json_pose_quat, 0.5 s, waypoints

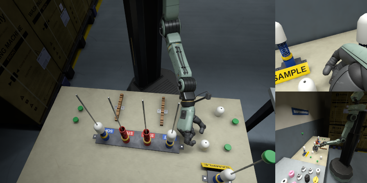R 630 -285 56, 67 13 -73, 19 -98 0, 28, tips 22 24 129, 22 89 130, 8 53 89, -13 48 79. Base. Camera 712 -630 888, -48 28 -83, 60 79 -8
{"arm": {"position": [0.630, -0.285, 0.056], "rotation": [0.035, -0.926, -0.087, -0.364], "gripper": 0.028, "thumb": [0.022, 0.024, 0.129], "index": [0.022, 0.089, 0.130], "middle": [0.008, 0.053, 0.089], "ring": [-0.013, 0.048, 0.079]}, "base": [0.000, 0.000, 0.000]}

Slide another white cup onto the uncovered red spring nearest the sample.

{"arm": {"position": [0.669, -0.278, 0.024], "rotation": [0.035, -0.927, -0.086, -0.365], "gripper": 0.029, "thumb": [0.021, 0.024, 0.129]}, "base": [0.000, 0.000, 0.001]}
